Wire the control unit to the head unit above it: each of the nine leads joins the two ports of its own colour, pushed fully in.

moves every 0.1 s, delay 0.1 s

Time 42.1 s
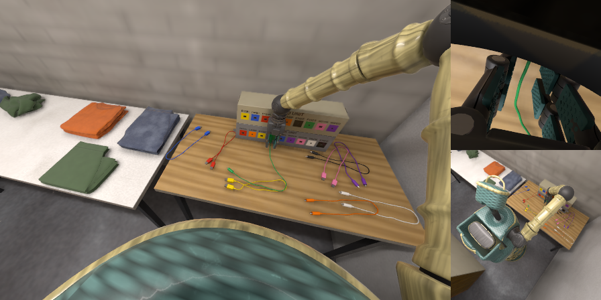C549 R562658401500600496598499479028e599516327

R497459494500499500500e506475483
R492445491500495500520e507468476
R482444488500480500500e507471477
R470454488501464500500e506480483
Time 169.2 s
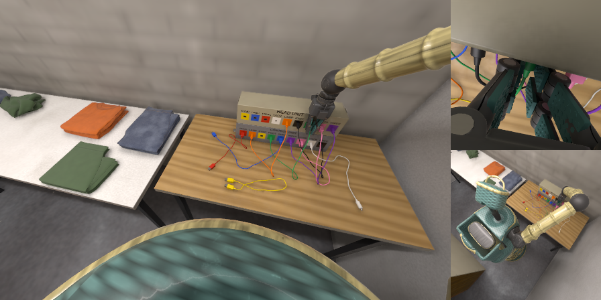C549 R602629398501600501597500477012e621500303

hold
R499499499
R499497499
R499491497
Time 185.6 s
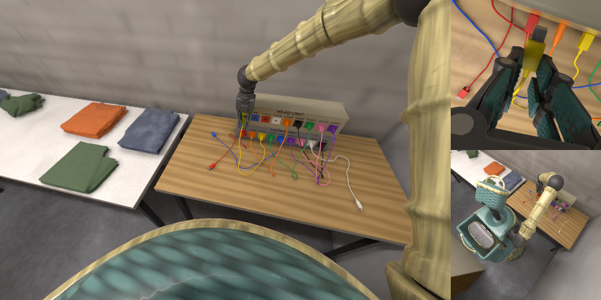C549 R522629410500600502598500478017e573501326

R500500503500501500500
R500500505
R500500506499501500500
R501499506
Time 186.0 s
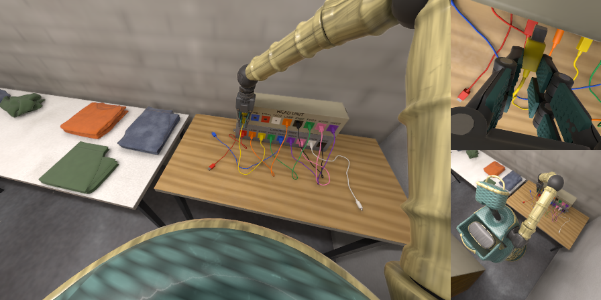C549 R522629411500600502597500477017e573502326

R501499506
R501501505
R501501506
R502501507
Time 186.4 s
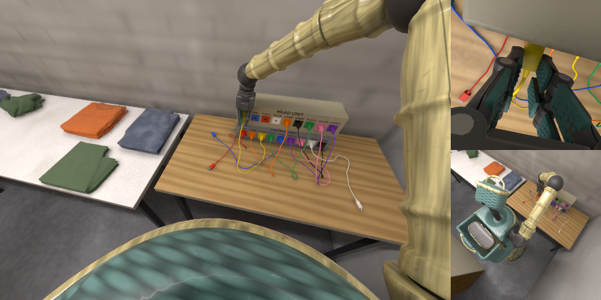C549 R523629413500600501597500477017e573503328

R502501508
R502501509501500500500
R502501511
R503501513
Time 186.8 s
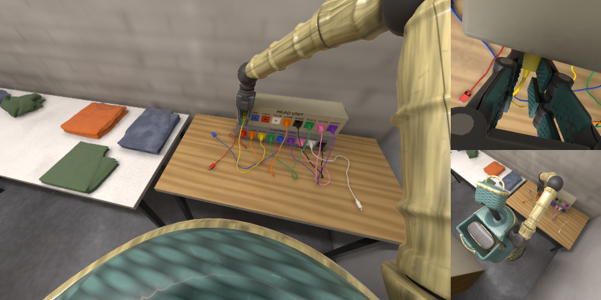C549 R523629415500600500597500477017e573504329

R503501513
R503501514
R504501516
R500502503500500500500
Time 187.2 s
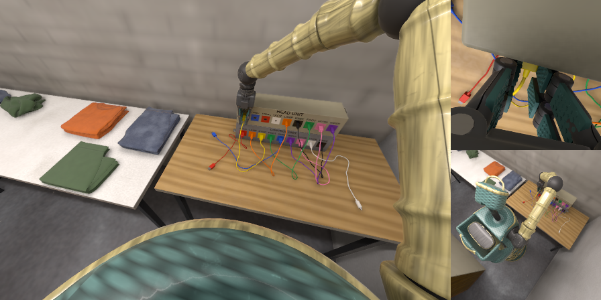C549 R523629416500600499597499477017e573506330

R500502503501500500500
hold
hold
hold
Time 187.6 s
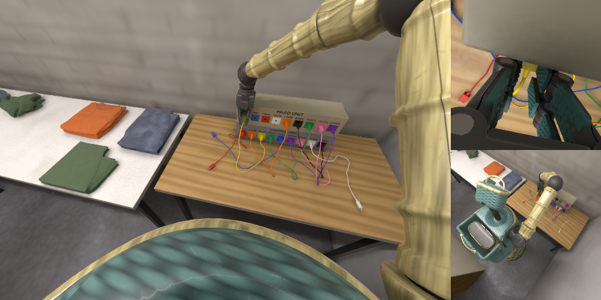C549 R523629415501600500597499477017e572505329

hold
R501501502502500500500
R500501501502500500514
R500501500
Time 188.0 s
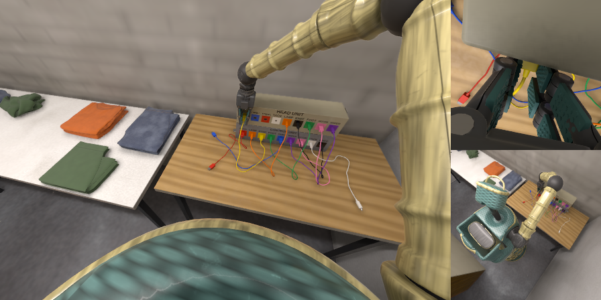C549 R523629415501600500597500477017e572504328

hold
R500499499
R499496498
R499490496
